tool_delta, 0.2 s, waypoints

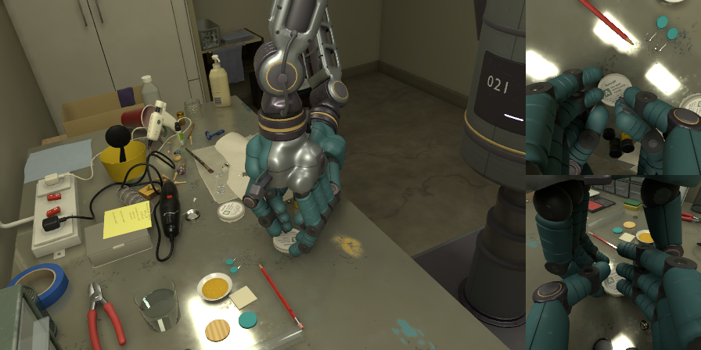R 9 545 672, -34 35 -87, -93 2 36, 8, tips 0 -19 231, 37 18 235, 0 17 234, -37 18 234. L -3 570 651, -2 100 0, -89 -2 46, 33, tips 0 33 232, 37 -30 235, 0 -29 232, -37 -31 235. Camera 610, -6 55 83, 99 10 0

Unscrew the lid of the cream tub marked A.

R491498505499500499510t500493502i500500500m500502501r500500500 L499503507502499498497t500495498i500503499m500500501r500506499
